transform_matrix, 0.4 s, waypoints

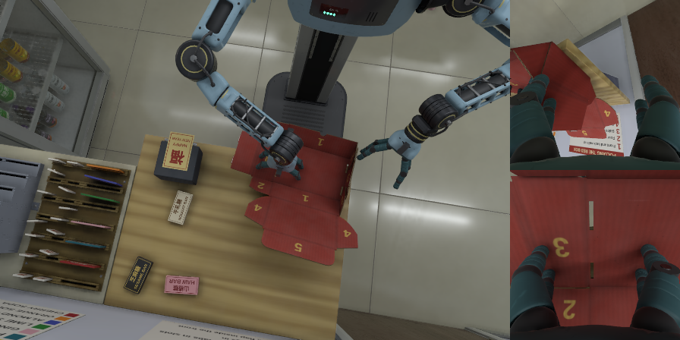R 462 -102 865, 0 -1 -100, 11 99 -1, 112, tips 18 -66 131, 19 66 131, -19 66 131, -19 -66 131. L 435 187 947, 52 -32 -79, 52 85 0, 112, tips 19 66 131, 19 -66 131, -19 -64 132, -19 66 131. Base. Camera 714 -137 1919, -21 -4 -98, -16 99 0
right matrix: -0.994 0.108 0.002 0.462 0.108 0.994 -0.007 -0.102 -0.003 -0.006 -1.000 0.865; gripper: 0.112; thumb: 0.018 -0.066 0.131; index: 0.019 0.066 0.131; middle: -0.019 0.066 0.131; ring: -0.019 -0.066 0.131
left matrix: -0.671 0.525 0.523 0.435 0.413 0.851 -0.324 0.187 -0.616 -0.001 -0.788 0.947; gripper: 0.112; thumb: 0.019 0.066 0.131; index: 0.019 -0.066 0.131; middle: -0.019 -0.064 0.132; ring: -0.019 0.066 0.131
base: 0.000 0.000 0.000

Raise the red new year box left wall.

right matrix: -0.995 0.096 -0.003 0.460 0.096 0.995 -0.027 -0.103 0.001 -0.028 -1.000 0.857; gripper: 0.101; thumb: 0.019 -0.064 0.131; index: 0.019 0.059 0.134; middle: -0.019 0.062 0.133; ring: -0.019 -0.064 0.132
left matrix: -0.703 0.532 0.472 0.433 0.439 0.847 -0.301 0.155 -0.560 -0.004 -0.829 0.950; middle: -0.019 -0.068 0.130
